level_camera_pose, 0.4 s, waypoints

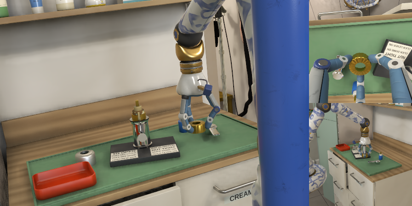R 77 326 970, -1 100 0, -98 -1 20, 41, tips 0 -29 145, 24 13 145, -25 15 145. Base. Camera 1278, -3 25 97, 99 12 0
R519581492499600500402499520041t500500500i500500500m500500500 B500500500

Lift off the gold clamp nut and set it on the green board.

R521594492499600500409499542026t500522490i470484482m530483482
